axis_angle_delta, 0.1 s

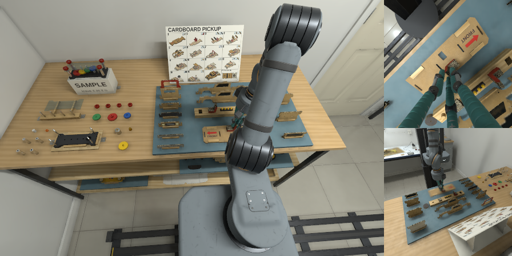R 476 -75 65, 0 12 -99, 0 99 12, 16. Base. Camera 9 165 775, 54 -3 -84, -6 -100 0

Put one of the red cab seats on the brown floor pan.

position: 0.0 0.0 -0.1; rotation: -0.30 0.94 0.16 0.1; gripper: 2.6
